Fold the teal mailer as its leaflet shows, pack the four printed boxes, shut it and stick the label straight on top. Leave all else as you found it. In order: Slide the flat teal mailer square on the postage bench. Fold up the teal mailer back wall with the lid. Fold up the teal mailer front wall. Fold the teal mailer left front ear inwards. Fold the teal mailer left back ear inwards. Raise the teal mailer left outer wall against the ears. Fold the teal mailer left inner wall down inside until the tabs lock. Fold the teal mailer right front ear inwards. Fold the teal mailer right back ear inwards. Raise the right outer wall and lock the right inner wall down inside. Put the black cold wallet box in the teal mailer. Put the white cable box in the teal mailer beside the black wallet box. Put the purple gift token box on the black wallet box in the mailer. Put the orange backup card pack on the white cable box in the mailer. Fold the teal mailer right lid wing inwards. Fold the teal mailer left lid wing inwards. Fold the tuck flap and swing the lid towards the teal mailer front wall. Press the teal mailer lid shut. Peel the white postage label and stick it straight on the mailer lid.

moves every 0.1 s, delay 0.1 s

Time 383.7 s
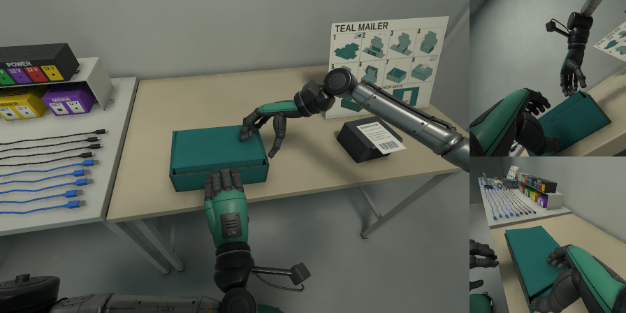C550 R514600339468589466426499567073t515503624i521591625m504591625r488590621l473592608e600562275 L495602307489559580508581441057t515489624i521417625m504417625r488417621l473415610e415597250 E500542

R501509499
R500506500 L500500500
hold
hold
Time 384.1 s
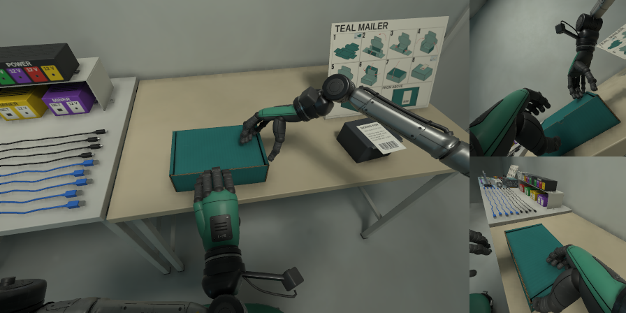C550 R513602339468589466426499567073t515503624i521591625m504591625r488590622l473592608e599563275 L493601306489559580508581442057t515489624i521417625m504417625r488417621l473415610e414596250 E500542

R502500499t500501500i500499500m500499500r499497500l500499500 L499499501499500500500t500499500r500501500l500499500
R509486498502501501500t500507500i500493500m500494500r500493500l500494501 L495495507494500500500t500493500i500506500m500506500r500506500l500505500
R518473496505503503500t500512500i500488500m500488500r500488500l499489501 L490490513489501499500t500488500i500512500m500511500r500512500l500511500
R531478494509505506500t500512500i500488500m500488500r500488500l499492500 L487487515487501499500t500488500i500512500m500512500r500512500
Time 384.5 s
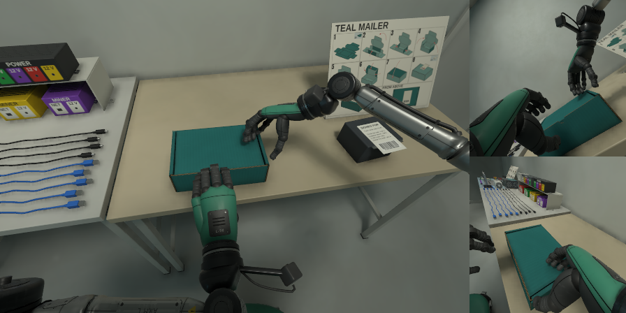C550 R517597338466589470427495568060t515509624i521584625m504585625r488583622l473584611e604561271 L491599308490566575509575435045t515483624i521423626m504423625r488423621l473420610e412595250 E500542

R541494492512507508500t500511500i500488500m500488500r500488500l499495498 L486487515486501499500t500490500i500512500m500512500r500512500l500510500
R546503491514507509500t500510500i500489500m500489500r500495500l500493499e535491451 L487487515486501499500t500491500i500512500m500512500r500511500l500510500
R547505491515507509500t500508500i500495500m500495500r500495500l500497500e531486451 L487488516486502499500t500491500i500506500m500505500r500504500l500511500
R547505492515508509500t500503500i500496500m500496500r500497500l500495500 L485488517487502499500t500497500i500505500m500505500r500504500l500505500
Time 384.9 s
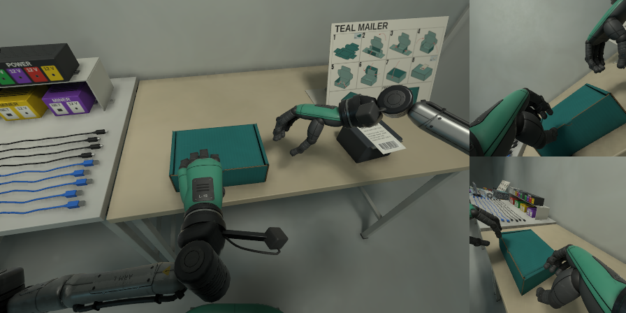C550 R535596335453588492436472572034t515522624i521571625m504571625r487572622l473575609e618557252 L485594314492580560508560421019t515471624i521437626m504437625r488437621l473434610e408592253 E500542

R546505492514508510500t500499500i501500500m500499500l500496500 L484489517487501499500t500497500l500503500
R544505492513507509500t500508498i500494499m500497499l500497500 L484489517487501499500t500497499i500504499m500501500
R543506492513507508500t500502500i500499500m500499500 L484490517487501499500t500501500i500501500m500501500e493489511
R536506494511506507500t500507499i500496500m500498500 L486493515490501499500t500497499i500502499e494490509
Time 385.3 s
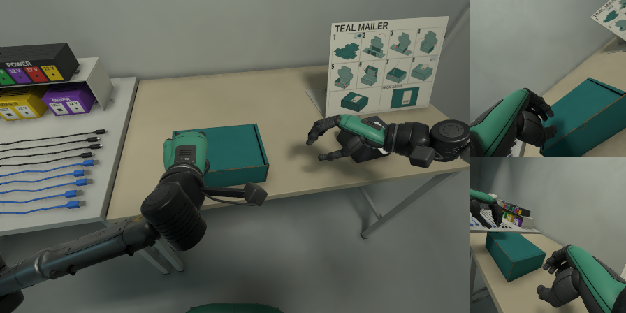C550 R554597333443581515449451570026t515527624i521567625m504569625r488570622l473572609e625550235 L478590321495590543507543410013t515468624i521440625m504439625r488438621l473436610e405587257 E500542

R526505496508504505500t500498501i500502501m500501501 L490495512493500499500t501487497i499506498m500504499e496493506
R520504496506503504500 L491497510494500499500t502478492i499511496m500506497
R520503496506503503500i500502500m500501500 L491496509495501500500t500503501i500497501m500499500
R521505495505503503500 L491497509495501500500m500497501
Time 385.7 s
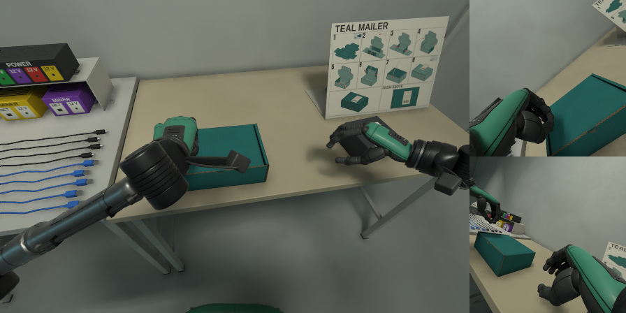C550 R563599331440575527455440567029t515526624i521569626m504569626r488570622l473572609e625552228 L474589326496594534507534406000t516457621i521445624m504443623r488439621l473437610e403585259 E500542

R527505494507504505500e490532474 L488496513493500500500
R540508491511506507500e480551465 L482494520489500499500
R550511488514507508500e470559465 L477492525487501499500
R552512488515508509500e463558475 L476493526486502499500
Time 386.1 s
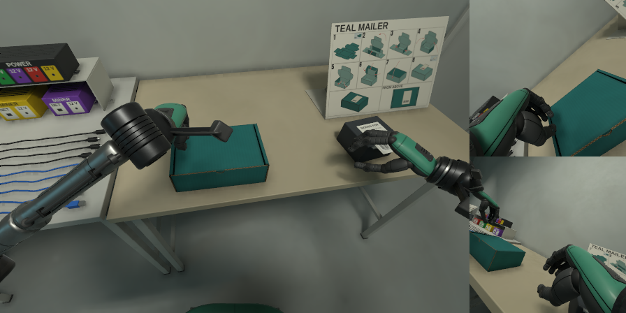C550 R579601328436564542466427560029t515525624i521569625m504569625r488570622l473572609e617569215 L467587333497598520506520402013t515467624i521440625m504440625r488439621l473437610e402581262 E500542

R550511492515508509500e460552492 L475492526486501498500
R550512498514507508500e463545511 L475492526486501498500
R549512507513506507500e469536532 L481493520490501499500
R548512518511505507500e477526550 L491497510
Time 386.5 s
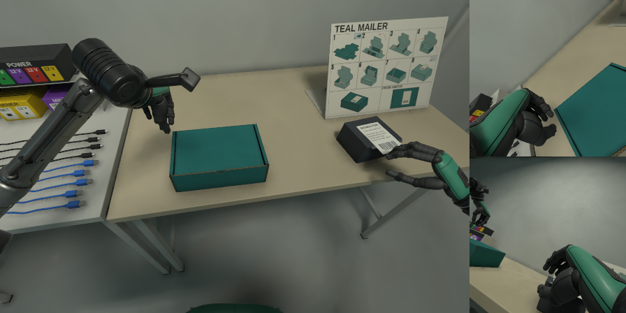C550 R602606328435546561482413546029t515525624i521569625m504569625r488570622l473572609e602589218 L458584342500600501504501400013t515467624i521440625m504439625r488439621l473437610e402576268 E500542

R535507520508503505500e486512549 L498499503499500500500
R515503512504501502500
hold
hold
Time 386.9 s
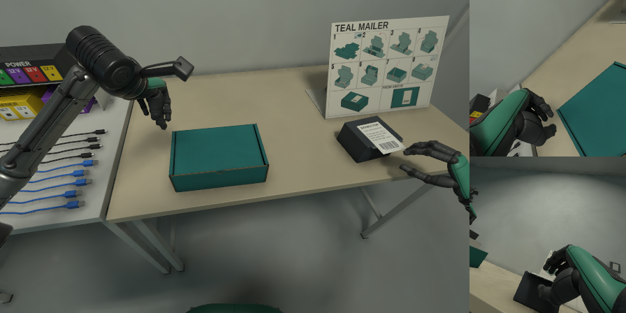C550 R611608332435538566487409540029t515525624i521569625m504569625r488570622l473572609e599592230 L457584343500600500504500400013t515467624i521440625m504439625r488439621l473437610e402576268 E500542

hold
hold
hold
L500501500
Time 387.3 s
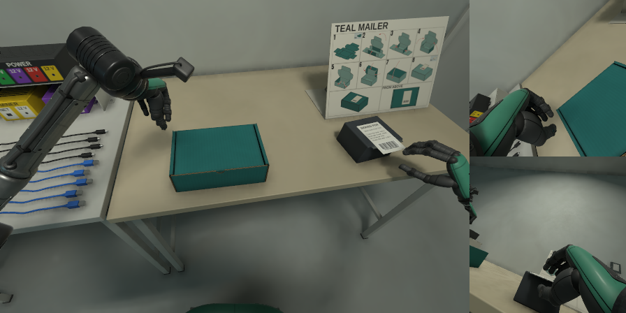C550 R611608333435538566487409540029t515525624i521569625m504569625r488570622l473572609e599592230 L457584343500600500504500400013t515467624i521440625m504439625r488439621l473437610e402576268 E500542

hold
hold
hold
R495500510500501500500
R491500520500502500500
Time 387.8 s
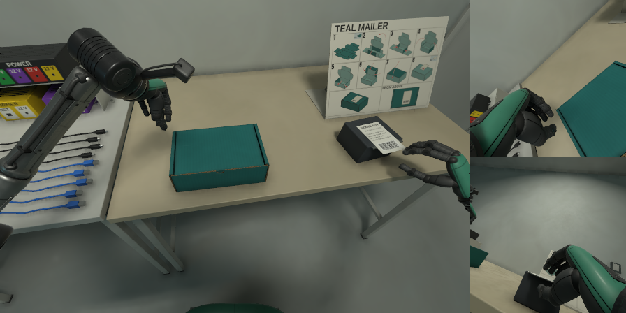C550 R610608333435538566487409540029t515525624i521569625m504569625r488570622l473572609e598592231 L457584343500600500504500400013t515467624i521440625m504439625r488439621l473437610e402576268 E500542

R488500525500503500500
R489500523500503500500
R493499514
R498499505
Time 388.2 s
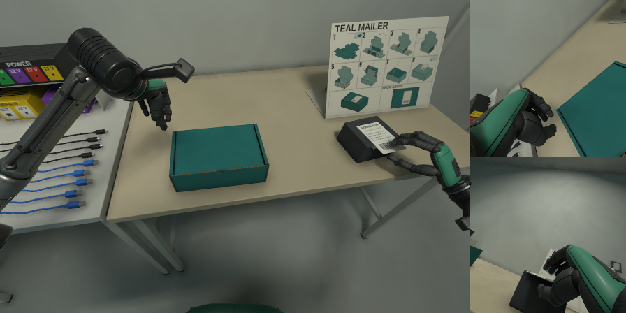C550 R606608343438538568489409541029t515525624i521569625m504569625r488570622l473572609e596593237 L457584343500600500504500400013t515467624i521440625m504439625r488439621l473437610e402576268 E500542

hold
hold
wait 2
R500500499
R500500498
